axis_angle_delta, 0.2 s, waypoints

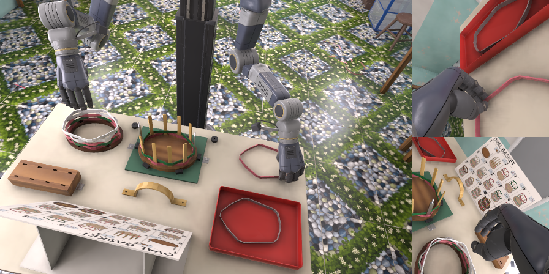R 429 -233 218, 0 0 -100, 87 49 0, 17, tips 15 31 124, 21 63 126, 4 63 125, -13 63 121, -28 66 109. L 437 407 16, -3 17 -99, -98 -18 0, 0, tips 15 -37 124, 22 -52 126, 4 -52 126, -13 -54 121, -28 -53 110. Base. Camera 977 170 813, -63 -5 -77, -16 98 7

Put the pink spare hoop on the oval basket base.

right position: 0.0 0.0 0.0; rotation: 0.34 -0.18 -0.92 0.3; gripper: 1.6; thumb: 0.0 0.0 0.0; index: 0.0 0.0 0.0; ring: 0.0 -0.1 0.0; little: 0.0 0.0 0.0
left position: 0.1 0.1 1.9; rotation: 0.19 -0.01 -0.98 0.5; thumb: 0.1 -0.9 -0.4; index: -0.1 0.3 -0.2; middle: 0.1 0.1 -0.2; ring: 0.0 0.6 0.0; little: 0.0 0.3 0.0
base: 0.0 0.0 0.0
